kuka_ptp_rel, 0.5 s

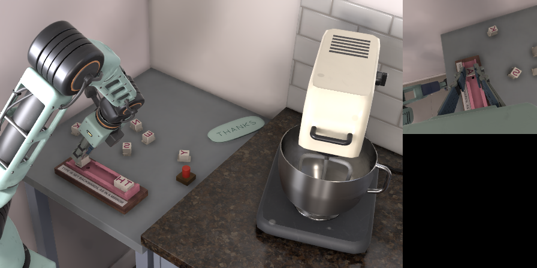R joints 58 28 55 126 17 37 -103, 421 82 921, 7 54 -84, 99 -12 1, 25. Torso joints 313. Base. Camera -486 -730 1903, 70 37 -61, 49 -87 3

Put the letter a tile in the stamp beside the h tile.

PTP_REL {A1 0.03, A2 1.87, A3 -1.05, A4 -0.01, A5 -1.08, A6 -0.85, A7 -1.08}
GRIP(15.1)
